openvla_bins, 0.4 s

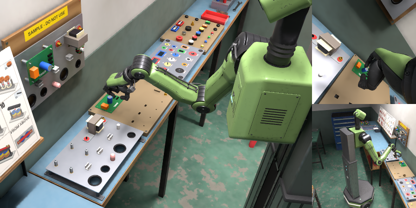R -150 -25 1472, 1 64 77, -92 -30 27, 13, tips 17 27 107, 18 66 108, 7 44 74, -10 40 66. Base. Camera 1011, 8 -77 -63

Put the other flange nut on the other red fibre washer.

128 128 128 128 128 128 34 128 128 128 128 128 128 128 128 128 128 128 128 128 128 97
